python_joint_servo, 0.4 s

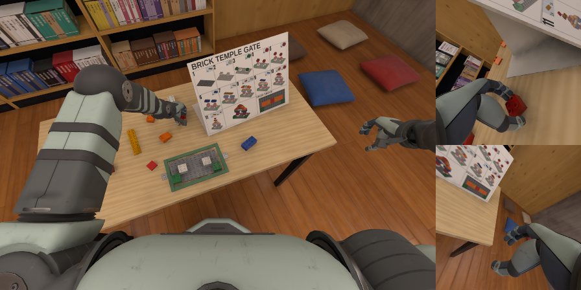R joints 138 102 60 123 78 17 -62, 390 -442 939, -2 0 -100, 98 -17 -2, 44, tips 13 11 104, 20 67 105, 5 68 105, -8 34 55. L joints 100 -1 -1 73 -9 9 -13, 615 162 740, 0 1 -100, -96 26 0, 44, tips 13 -11 104, 20 -68 105, 5 -67 105, -8 -34 55. Torso joints 709. Base. Head 0 62. Camera 116 -1 1424, 47 0 -88, 0 -100 0
right.servo_j([2.400, 1.781, 1.053, 2.140, 1.361, 0.303, -1.075])
right.gripper.move(0.044)
right.move_thumb(0.013, 0.011, 0.104)
right.move_index(0.020, 0.067, 0.105)
right.move_middle(0.005, 0.068, 0.105)
right.move_ring(-0.008, 0.034, 0.055)
left.servo_j([1.748, -0.020, -0.021, 1.282, -0.165, 0.165, -0.219])
left.gripper.move(0.044)
left.move_thumb(0.013, -0.011, 0.104)
left.move_index(0.020, -0.068, 0.105)
left.move_middle(0.005, -0.067, 0.105)
left.move_ring(-0.008, -0.034, 0.055)
torso.move(0.709)
base.move(0.000, 0.000, 0.000)
head.move(-0.001, 1.082)

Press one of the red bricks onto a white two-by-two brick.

right.move_index(0.020, 0.068, 0.105)
right.move_middle(0.006, 0.068, 0.105)
left.servo_j([1.746, -0.020, -0.020, 1.280, -0.164, 0.166, -0.218])
left.gripper.move(0.033)
left.move_thumb(0.013, -0.018, 0.104)
left.move_index(0.020, -0.061, 0.105)
left.move_middle(0.005, -0.060, 0.105)
